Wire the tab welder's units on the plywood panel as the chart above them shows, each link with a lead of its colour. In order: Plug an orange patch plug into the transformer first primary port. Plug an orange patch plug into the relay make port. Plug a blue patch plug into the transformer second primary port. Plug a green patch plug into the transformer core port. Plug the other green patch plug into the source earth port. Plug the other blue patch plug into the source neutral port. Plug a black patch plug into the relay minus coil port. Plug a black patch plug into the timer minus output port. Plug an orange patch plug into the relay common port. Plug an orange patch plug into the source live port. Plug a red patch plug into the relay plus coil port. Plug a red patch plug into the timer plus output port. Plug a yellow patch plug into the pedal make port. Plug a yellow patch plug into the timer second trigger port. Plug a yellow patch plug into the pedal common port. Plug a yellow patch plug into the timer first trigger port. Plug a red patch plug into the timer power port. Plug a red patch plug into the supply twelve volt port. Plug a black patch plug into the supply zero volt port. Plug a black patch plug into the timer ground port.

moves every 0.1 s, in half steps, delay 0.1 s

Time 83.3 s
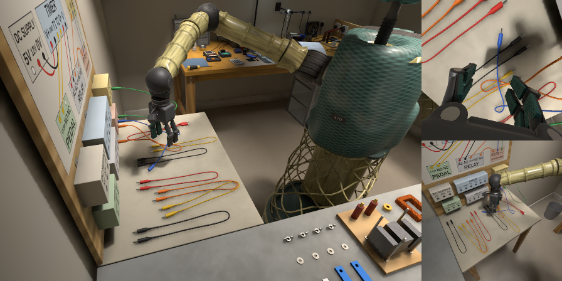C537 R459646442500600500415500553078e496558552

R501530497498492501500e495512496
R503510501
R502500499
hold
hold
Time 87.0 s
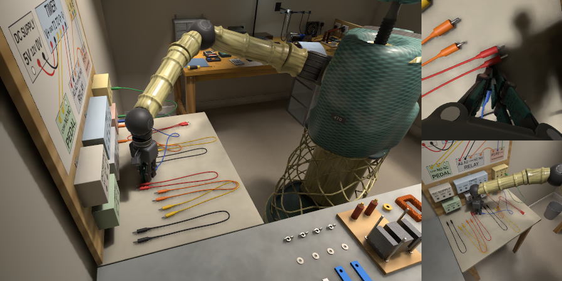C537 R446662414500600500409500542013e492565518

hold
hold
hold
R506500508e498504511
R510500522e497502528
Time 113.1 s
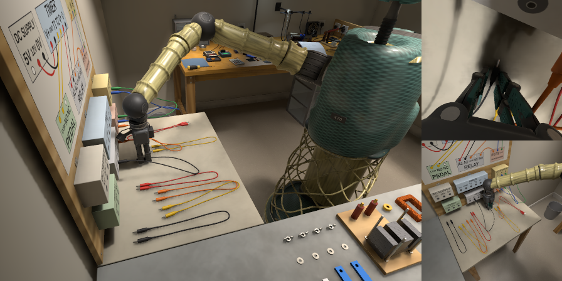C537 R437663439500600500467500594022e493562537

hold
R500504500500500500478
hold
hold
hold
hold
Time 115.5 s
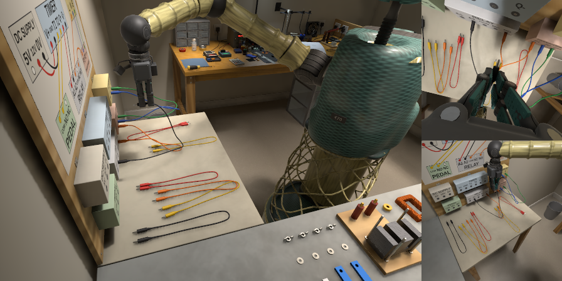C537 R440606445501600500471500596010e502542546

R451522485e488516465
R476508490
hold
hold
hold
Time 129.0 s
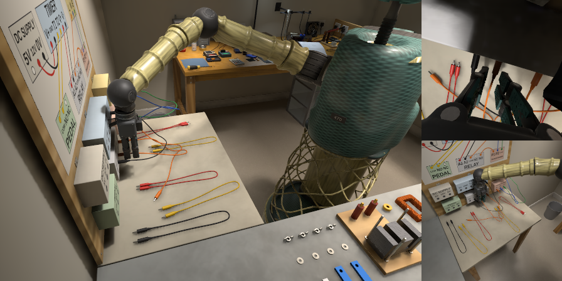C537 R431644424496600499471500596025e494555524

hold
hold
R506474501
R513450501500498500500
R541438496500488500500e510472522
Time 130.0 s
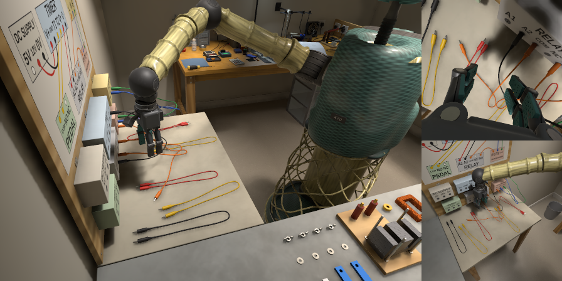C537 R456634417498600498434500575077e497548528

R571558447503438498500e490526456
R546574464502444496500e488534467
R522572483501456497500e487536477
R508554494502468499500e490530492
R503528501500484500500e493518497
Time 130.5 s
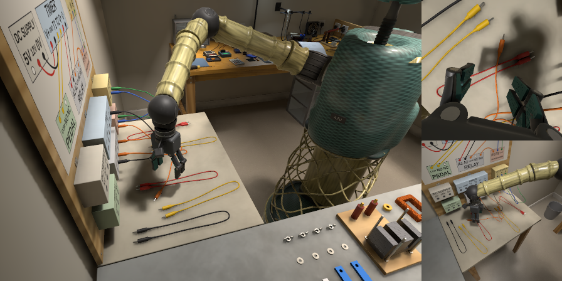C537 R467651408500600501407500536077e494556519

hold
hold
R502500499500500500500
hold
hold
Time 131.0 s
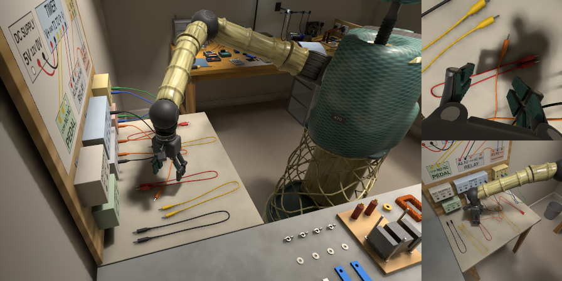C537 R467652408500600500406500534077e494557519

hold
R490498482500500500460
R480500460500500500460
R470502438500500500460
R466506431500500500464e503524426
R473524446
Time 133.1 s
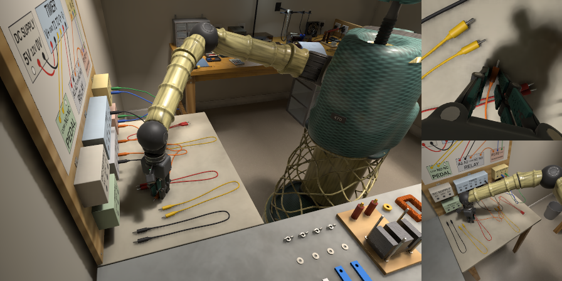C537 R460663396500600500406500534023e494565504

hold
hold
hold
hold
hold
R501478502499504503500
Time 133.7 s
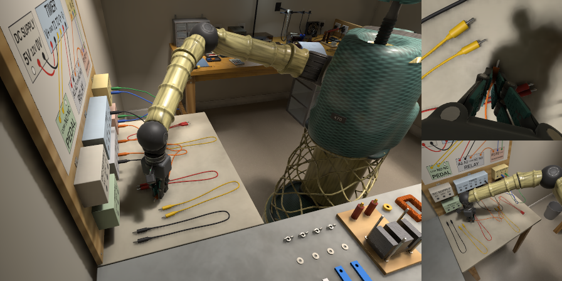C537 R460663396500600500406500534010e494565504

R502452506498508501500
R502422521500514500500e505466533
R500410539500520500500
R493408561500526500500
R491414579500528500500
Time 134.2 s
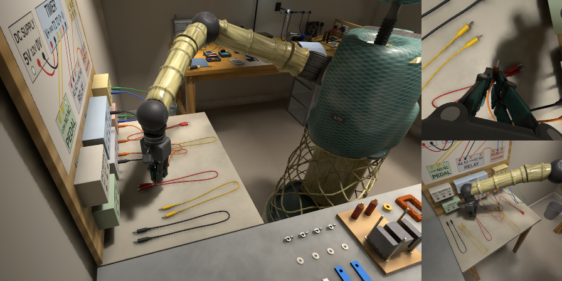C537 R459644404499600499413499549010e496554516

R492420588500530500500e508464591
R491424590500530500500e510474593
R488428593502528499500
R487430596502528499500
R487432596500530500500e518484591
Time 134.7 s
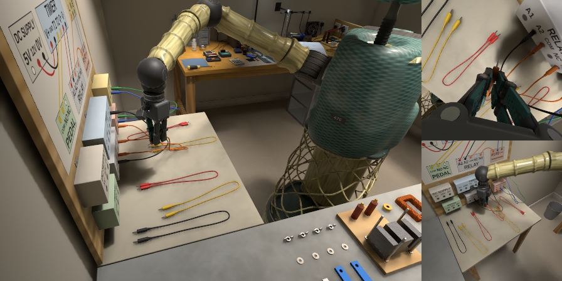C537 R456623429498600498429500570010e499546541

R484432598500530500500e518492591
R480436598502530499500e519494586
R474438597502530499500e520496576
R467444597501528502500e519502571
R456452595501528502500e518506563
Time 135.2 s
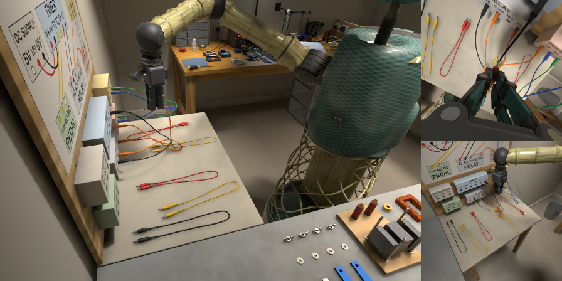C537 R450606456497600498451500587010e505545565

R433474584502528499500e509512538
R413498568502528499500e499512513
R408522546501522502500e490514492
R417536527502514503500e485514478
R435532508e484512470
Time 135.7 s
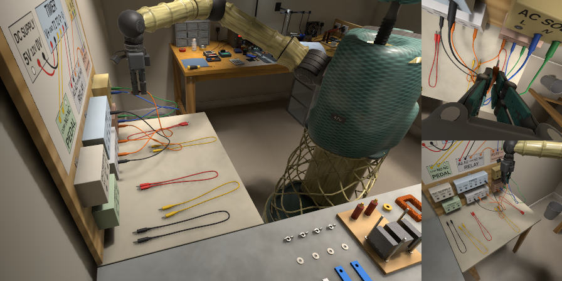C537 R429607472497600499471500596010e504549568

R453520495
R476508492
hold
hold
hold
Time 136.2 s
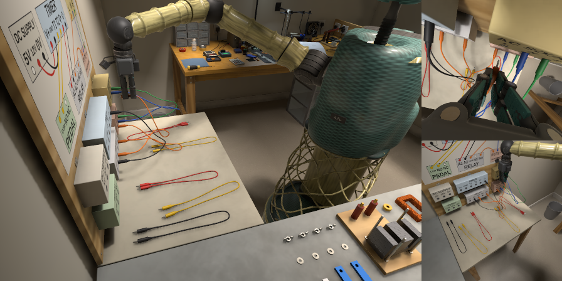C537 R422610472496600499471500596010e503550564

hold
hold
hold
R492498496
R483498492
R479500490
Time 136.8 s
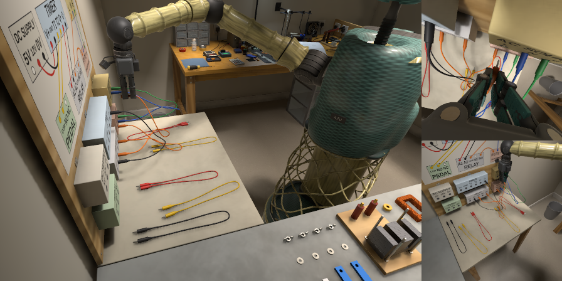C537 R421610471496600499471500596010e502549562

R480500492
R484498494
R488498496
R491498497
R491498497
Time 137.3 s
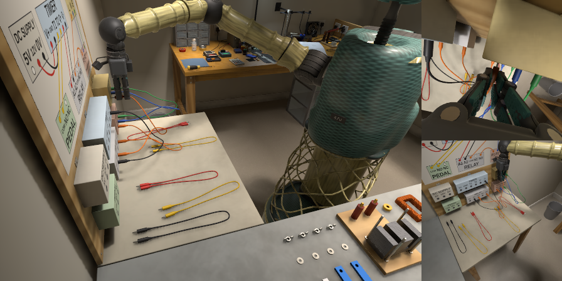C537 R416610469496600499471500596010e501549557

hold
hold
hold
R493500497
R489500495
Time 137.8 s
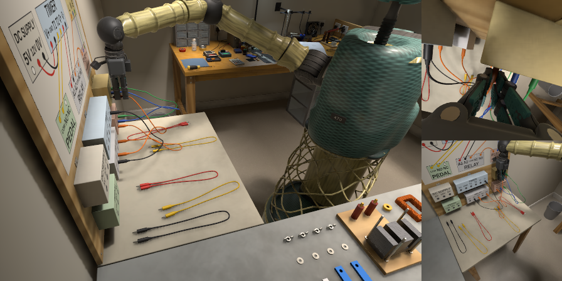C537 R415610469496600499471500596010e501549556

R487500495
R487500495
R486500493
R487500495
hold
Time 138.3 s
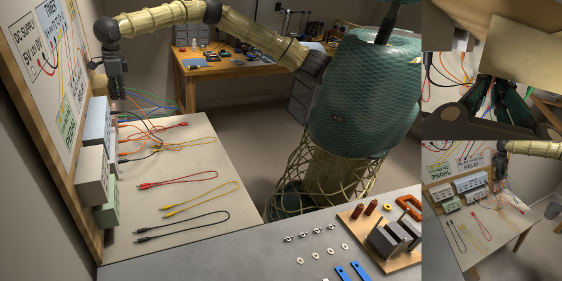C537 R413610469497600500471500596010e500549553

hold
R496500498
R500500500499500503514
hold
R502500499
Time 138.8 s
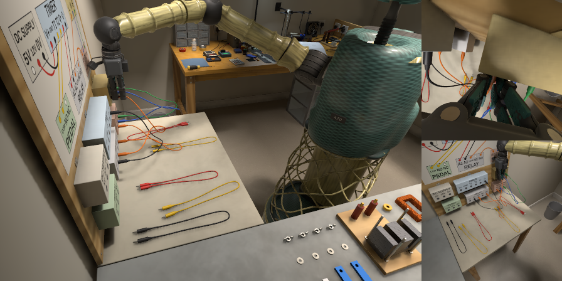C537 R413610468496600499471499596022e500549554

hold
hold
R502498499
hold
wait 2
R514476500e504496509
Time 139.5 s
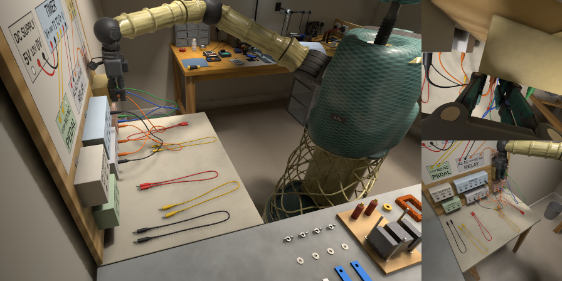C537 R413610468496600499471500596024e500549554

R532456498e509490520
R571458491500502500500
R606476481
R622494473
R622508466501502497500e515494536
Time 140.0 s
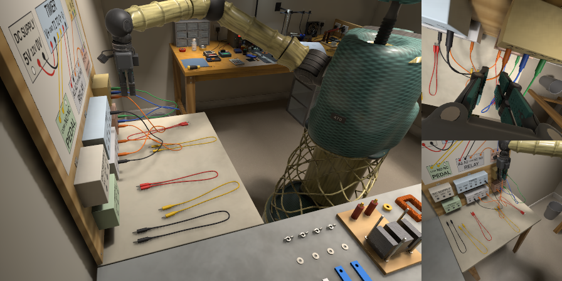C537 R430603466495600499472499596024e505544564

R616524453499504496500e505500514
R608538442e500494493
R600550430501502497500e495490472
R593556423501504497500e491490455
R585562418499504496500e490490442
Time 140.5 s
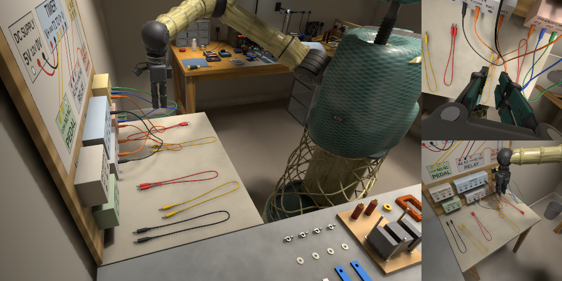C537 R460612451496600500475499597024e505542561

R579566417499502496500e488490433
R574570416499502496500e486494425
R571570413499502498540e486498418
R571572413499502498540e488500414
R569574417499504498540e490504410
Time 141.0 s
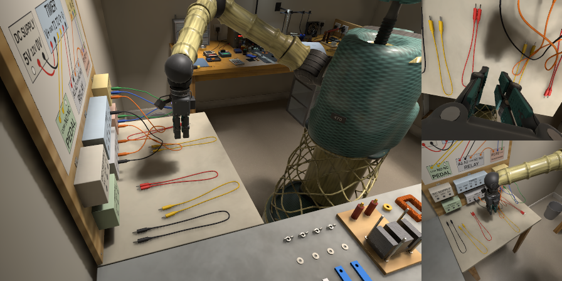C537 R480630428498600501477499597029e502540540

R565574422499504498540e491508412
R558574429e492514416
R540566451
R520554477499502498500
R507530493
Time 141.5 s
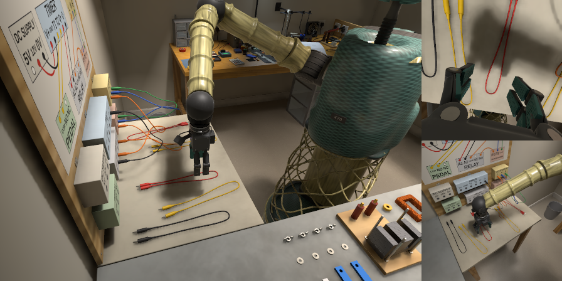C537 R494649412499600501479498598078e500543520

R501512497497500499500
hold
hold
hold
R484506498500506500460
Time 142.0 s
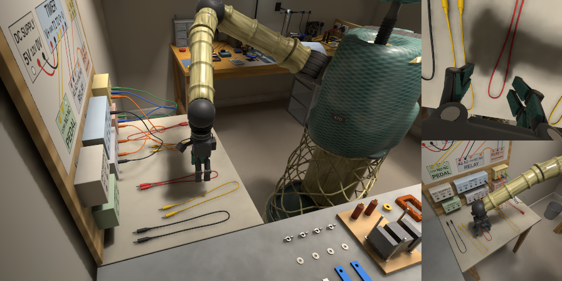C537 R494652411500600500480500598078e500544520

R473516499500510500460
R477532498500510500460e493520493
R490542500500510500460e490524490
R497538499500506500478
R500526500
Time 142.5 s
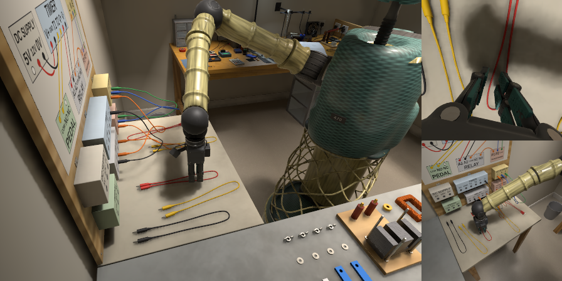C537 R490660411500600500488500599013e498548518

R503518501
R502512499
R502506499
hold
R502502499500502500493
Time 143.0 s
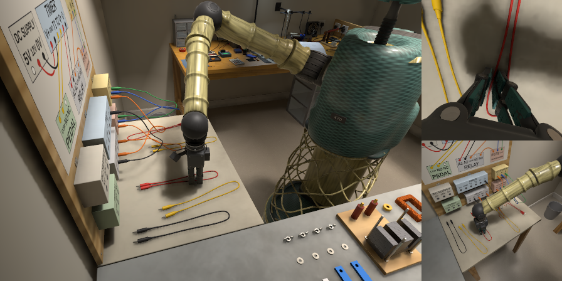C537 R490663411500600500488500599013e497549517

R502502499500502500493
R500502500500500500492
hold
hold
hold
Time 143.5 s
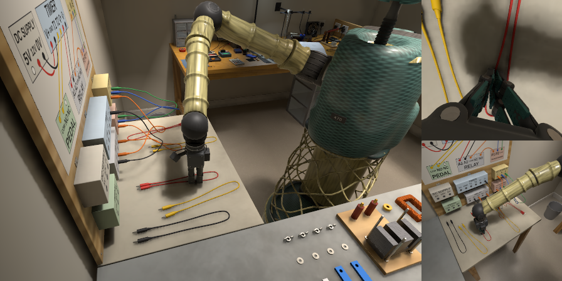C537 R490663411500600500489500599003e497549517

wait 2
R519486497500488500500
R540472495500478500500
R563474493501470502500e507484500
R576490492501466502500e505492489
R563510493500470500500
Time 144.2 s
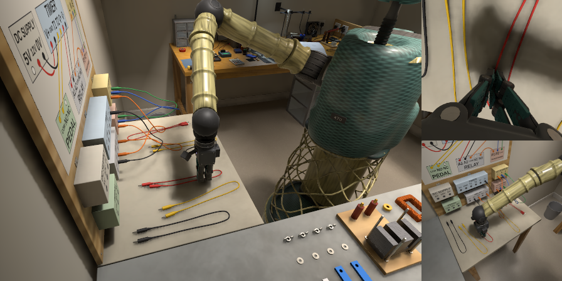C537 R502659410499600500468499595003e499546516

R541520496499478498524
R520516501
R508506502
hold
hold
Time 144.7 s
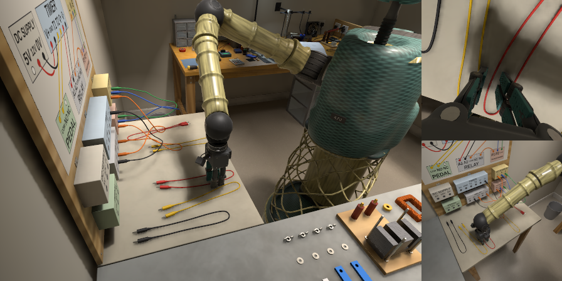C537 R508662409500600500459500591028e499546515

hold
R500500500500498500500
R500496500500498500497
R500476500
R496454498500502500540e506484513
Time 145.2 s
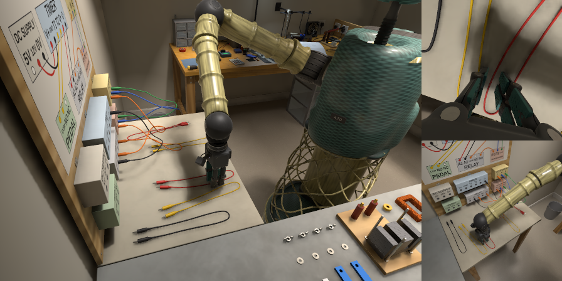C537 R508660409500600500458500591025e499546515

R477436498500506500540e506482520
R451432499502510499540e505484525
R420450499502512499530e501496519
R398474499501512502500e494512509
R395496499501512502500e489522502
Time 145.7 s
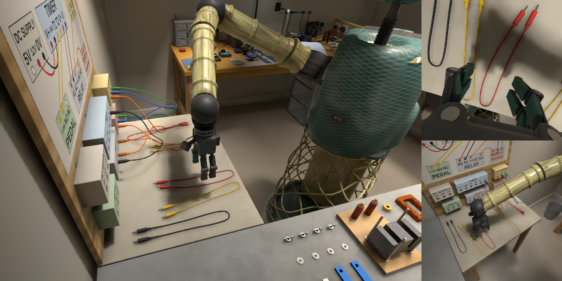C537 R491646409500600500466500594078e499544521

R407510498500510500500
R438524498500506500500
R473532499499504503500
R494524499
hold
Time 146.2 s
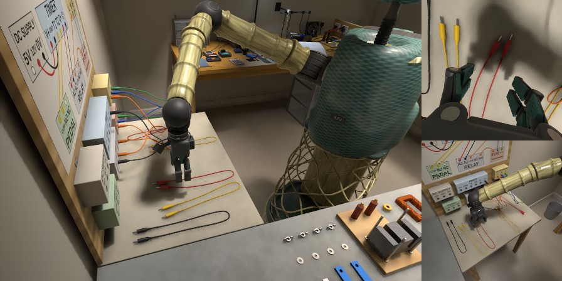C537 R477652409500600500472500596078e497549519

hold
R500500500
hold
hold
hold
R479504502500502500460
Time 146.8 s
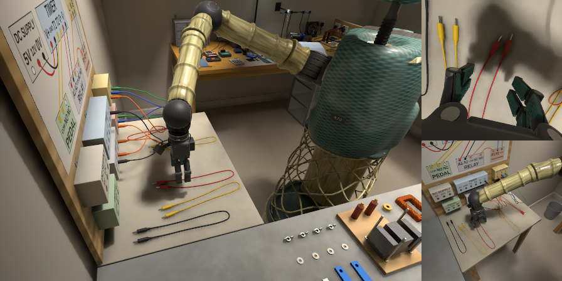C537 R477652409500600500472500596078e497549519

R457510505500504500460e493518500
R451526506500506500460e489526498
R460540505500506500460e490528492
R478540503500504500481e493520490
R496532501e494516492
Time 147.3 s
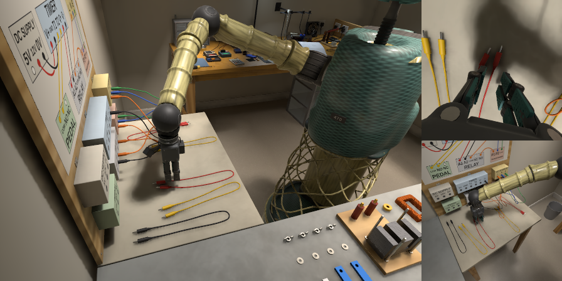C537 R467659410500600500476500597017e495555517

R502522499
R502516499
R500508500
hold
hold
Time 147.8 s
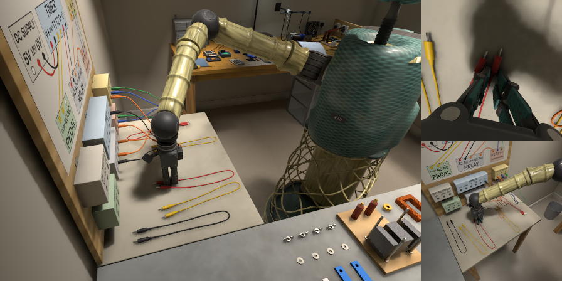C537 R467663410500600500476500597018e495556516

R500504500500500500491
R500504500500500500491
R500504500501500502491
R502504499501500502495
R502504499500500500495
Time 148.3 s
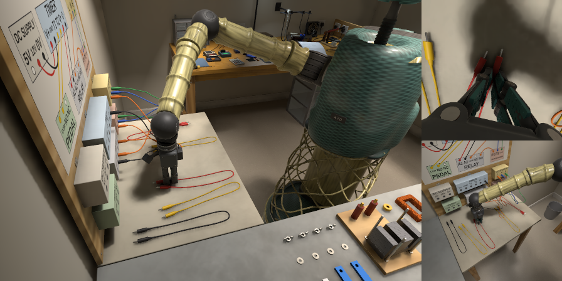C537 R467663410500600500476500597010e495556516

R500504500500500500495
hold
hold
R503482501
R504456502
R501426502498498501500e509472520
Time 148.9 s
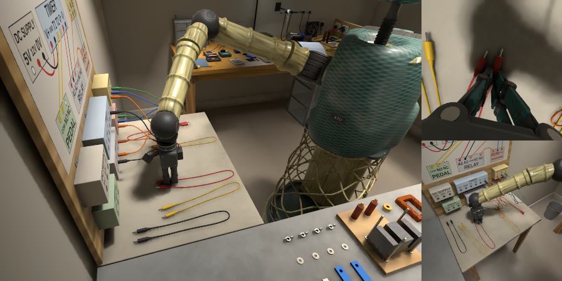C537 R467661410500600500476500597010e496553517

R494410502500496500500e509474520
R465410502500494500500e508478512
R440426500e504488499
R430470497502496499500e498508482
R434512492e493524471
